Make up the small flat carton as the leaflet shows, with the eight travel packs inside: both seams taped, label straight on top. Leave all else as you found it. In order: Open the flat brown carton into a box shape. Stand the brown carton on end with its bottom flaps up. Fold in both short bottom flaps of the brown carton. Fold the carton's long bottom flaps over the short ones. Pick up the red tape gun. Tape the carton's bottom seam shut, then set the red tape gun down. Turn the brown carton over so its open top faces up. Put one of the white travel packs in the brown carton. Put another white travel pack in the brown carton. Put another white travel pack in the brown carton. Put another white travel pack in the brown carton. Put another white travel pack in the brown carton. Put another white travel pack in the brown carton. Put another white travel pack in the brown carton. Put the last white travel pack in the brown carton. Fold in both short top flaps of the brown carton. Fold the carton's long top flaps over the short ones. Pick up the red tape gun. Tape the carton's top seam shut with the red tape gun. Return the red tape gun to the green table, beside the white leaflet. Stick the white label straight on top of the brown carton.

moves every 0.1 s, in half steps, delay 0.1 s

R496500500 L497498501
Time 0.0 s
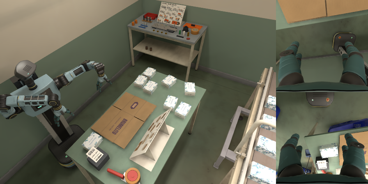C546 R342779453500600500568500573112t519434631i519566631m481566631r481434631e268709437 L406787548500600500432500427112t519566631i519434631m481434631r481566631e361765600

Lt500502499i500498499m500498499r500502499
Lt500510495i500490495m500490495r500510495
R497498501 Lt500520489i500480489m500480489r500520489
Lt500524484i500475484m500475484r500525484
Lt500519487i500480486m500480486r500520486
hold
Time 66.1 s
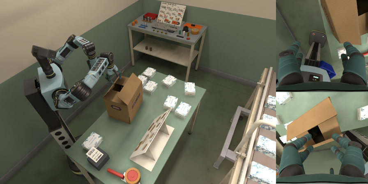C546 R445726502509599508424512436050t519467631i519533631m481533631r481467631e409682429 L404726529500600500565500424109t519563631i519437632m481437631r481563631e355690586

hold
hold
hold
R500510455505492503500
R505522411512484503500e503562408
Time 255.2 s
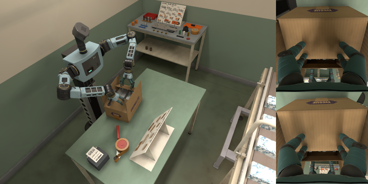C546 R442789502512595530408499540085t519449631i519550631m481552631r481449631e370709460 L460788542487595470592500460084t519551631i519450631m481450631r481551631e476713629

R513574533470500512500r500500501 L484576470531502486500
R508556524478500509500m500499500 L486558478r500499500
Rm500501500 L491536487512500495500r500501500
R501516507t499502500m500502500 Lt499499500
R498498504 L496500503501500498500t499505500i500495500m500494500r500507500
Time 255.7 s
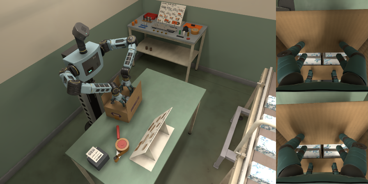C546 R444799506506599514409500541087t519448631i519551631m481549631r481449631e381708466 L458799538493599486591500459086t519551631i519449631m481450631r481549631e476714614

R495460497 L498460504501504498500t499519499i500481499m500482499r500519499
R493420492t500503500 L500418504501508498500t500529491i500465488m500471491r500530491
R491386487e459452493 L498386504501510498500t500531486i500457476m500468486r500533486
R490370484t501507500i500493500m500495499r500505499 L495378502501514498500t501522486i500464473m500477487r500524487
R495364478t500513500i500487500m500489499r500511499 L489394495502524496500t500511492i500488490r500516488
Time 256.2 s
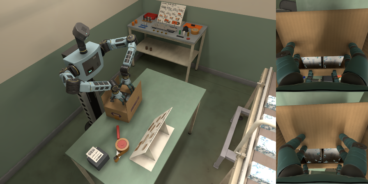C546 R444791505506599513409500541084t518451631i519551631m481550631r481449632e378704465 L458790538494599487590499457112t518579624i519418623m481424626r481576626e476711616

R501366471t500513500i500487500m500489500r500511500 L484418488502536496500t500503497i500504502r500506495
R511376463500500500500t500512500i500487500m500487500r500512500 L480440481503544495500i500508507r500501499
R525388459497500496500t500511500i500488500m500487500r500512500 L477456478503548495500t500501500
R549416459489500486500t500505500i500494500m500489500r500512500 L477466480503550495500
R571446459480500477500t500504500i500495500m500495500r500505500 L476474481503550495500
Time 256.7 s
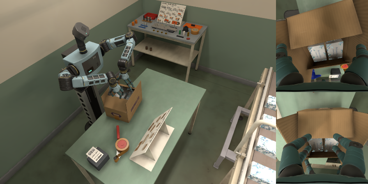C546 R445766499507599513409501541051t518468631i519534631m481535631r481464631e371697465 L455774535495599489578497438112t518588617i519411617m481412617r481590617e474705615

R593472461473502469500i500496500m500496500r500505500e533482527 L475482483504550493500e492490467
R606488461471504464500t500504499i500494499m500496499r500504499e542486532 L476490486504548493500e492492467
R611496461469504463500t500501500i500498500m500498500r500502500 L476494486504548493500e493494470
R613498460470504461500r500501500 L475498488501550494500
R613498460468502460500 L475500488501550494500
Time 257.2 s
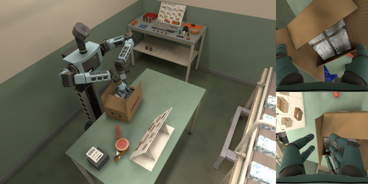C546 R463760491525597498412524540039t518473631i519527630m481528631r481472631e377693470 L451771532496600493553496415112t518589617i519411617m481412617r481589617e472703608

R610498462470502461500 L472502489501550494500
R579498474476502471500 L473502491503548495500
R545498486 L472504493503550495500
L471506495503550495500
L469508496502550492500
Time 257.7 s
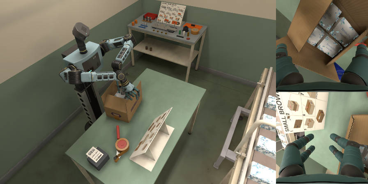C546 R482759484544588481420548535040t518472631i519528631m481528631r481472631e385694475 L446771529498600496521496402112t518589617i519411617m481412617r481589617e471703603

L470510498502548492500
L469512500502548492500
L470512501503548495500
L470512501503550495500
L470514503503550495500
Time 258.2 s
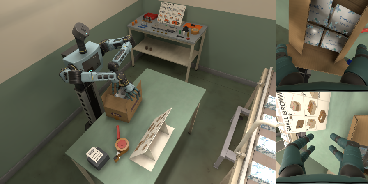C546 R483759483545587480421550535040t518472631i519528631m481528631r481472631e385694476 L441773529502600497487497401112t518589617i519411617m481412617r481589617e470704599

L470512503501548494500
L477510502500534496500
hold
hold
hold
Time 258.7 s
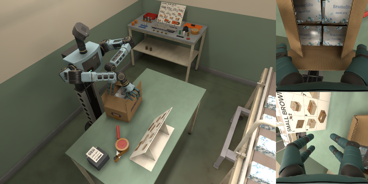C546 R483759483546587480421550535040t518472631i519528631m481528631r481472631e385694476 L436775529504600497460499408112t518589617i519411617m481412617r481589617e469705596

hold
R499510502 L499532502e499508493
R497524501 L499564502
R497538501 L499588502
R499546502 L499594502
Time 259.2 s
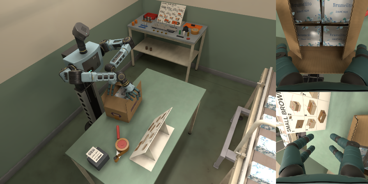C546 R483761483545587480421550535040t518472631i519528631m481528631r481472631e385695476 L436779529504600497460499409112t518589617i519411617m481412617r481589617e469706595

R498536504 L498592504
L498586504
L496578503t500503498m500501501
R494500504 L496564503t501500500i500504503m500505504r500496503
R477496511 L496544503t500496502i500509506m500510507r500491506
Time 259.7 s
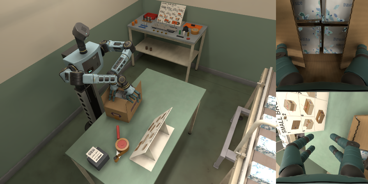C546 R483767483545587480421550535040t518472631i519528631m481528631r481472631e386697475 L436797529504600498460500408112t518590617i519411617m481411617r481590616e470714591

R455496520 L498526504t500495503i500509506m500511507r500490507
R438500527 Lt500495503i500509506m500511507r500489508
R430508530 Lt500494504r500488508
R428520529e466492479 Lt500496503i500502501m500504503r500491506
R430532530t500497500i500504500m500504500r500497500e471504477 Li500499499m500501501r500494505
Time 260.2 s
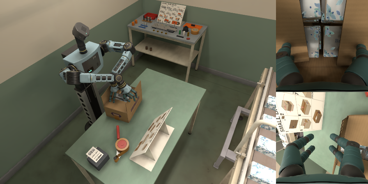C546 R475767487546586480421550535039t518472631i519527631m481527631r481472631e381693473 L436801529504600496460498408112t519587618i519419623m481417621r481589617e470717591

R438544527503500508500i500506501m500507501 Lt500501500i500497498m500499499r500498502
R447556523506500514500t500495500i500512501m500512501r500495500 Lt500501499i500496497m500498498r500499501
R461562516512500526500t500495500i500515501m500515501r500495500 Lt500502499i500496497m500497498r500499500
R472570511516500537500t500495500i500515501m500515501r500495500 Lt500501499i500496498
R487568505519500543500t500494500i500516500m500516500r500494500 Lt500501499i500497498m500498499r500500499
